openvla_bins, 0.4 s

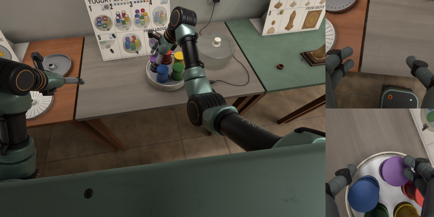R -44 -236 692, -48 29 83, 11 -92 39, 75, tips 0 -47 145, 12 45 147, -12 46 147. L -359 -89 540, -12 -8 99, 98 -19 10, 86, tips 0 52 145, 12 -51 147, -12 -51 147. Base. Camera 638, 0 -46 -89

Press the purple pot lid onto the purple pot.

126 143 139 128 128 128 154 128 128 128 128 128 128 128 128 128 128 128 128 128 128 128 174 128 128 128 128 128 128 128 128 128 128 128 128
